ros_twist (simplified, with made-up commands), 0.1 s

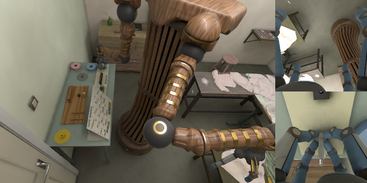R 12 -706 31, 0 0 -100, 1 -100 0, 21, tips 0 -20 178, 21 0 177, 0 20 177, -20 0 178. L 218 690 601, 0 0 -100, 94 -34 0, 195, tips 0 110 179, 110 0 179, 0 -110 179, -110 0 179. Base. Camera 734 451 1339, -48 -38 -79, -71 70 10

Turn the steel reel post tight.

right_twist: {linear: {x: 0.000, y: 0.000, z: 0.000}, angular: {x: -0.03, y: -0.08, z: -1.84}}
right_gripper: {position: 0.006}
right_thumb: {thumb_x: 0.000, thumb_y: 0.000, thumb_z: 0.000}
right_index: {index_x: 0.000, index_y: 0.000, index_z: 0.000}
right_middle: {middle_x: 0.000, middle_y: 0.000, middle_z: 0.000}
right_ring: {ring_x: 0.000, ring_y: 0.000, ring_z: 0.000}
left_twist: {linear: {x: 0.000, y: 0.000, z: 0.000}, angular: {x: 0.00, y: 0.00, z: 0.00}}
left_gripper: {position: 0.195}
left_thumb: {thumb_x: 0.000, thumb_y: 0.000, thumb_z: 0.000}
left_index: {index_x: 0.000, index_y: 0.000, index_z: 0.000}
left_middle: {middle_x: 0.000, middle_y: 0.000, middle_z: 0.000}
left_ring: {ring_x: 0.000, ring_y: 0.000, ring_z: 0.000}
cmd_vel: {linear: {x: 0.000, y: 0.000}, angular: {z: 0.00}}
